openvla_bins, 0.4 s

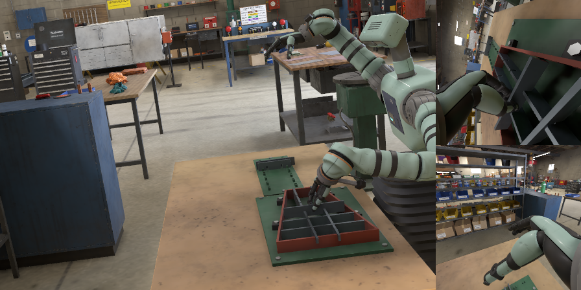R 213 -317 1951, -48 83 -28, -72 -19 67, 81, tips 13 -10 103, 18 89 104, 3 90 105. L 273 175 1556, -29 92 26, 5 28 -96, 1, tips 12 -33 105, 18 -46 106, 4 -47 105. Base. Camera 646, -13 -96 -25

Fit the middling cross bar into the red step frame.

128 128 128 128 128 128 255 128 128 128 128 128 128 128 128 128 128 130 134 128 128 128 0 128 128 128 128 128 128 128 128 128 128 128 128
